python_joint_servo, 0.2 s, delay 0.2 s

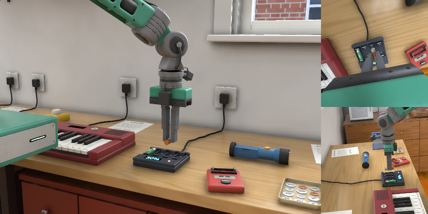R joints -49 24 25 79 -1 51 -38, 399 411 78, 0 0 -100, 100 -3 0, 13. Torso joints 490. Camera 791 -468 355, -43 88 -19, 90 43 1
arm.servo_j([-0.862, 0.427, 0.442, 1.372, -0.011, 0.892, -0.668])
arm.gripper.move(0.013)
torso.move(0.490)

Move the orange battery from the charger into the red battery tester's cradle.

arm.servo_j([-0.811, 0.433, 0.423, 1.342, 0.007, 0.909, -0.489])
arm.gripper.move(0.000)
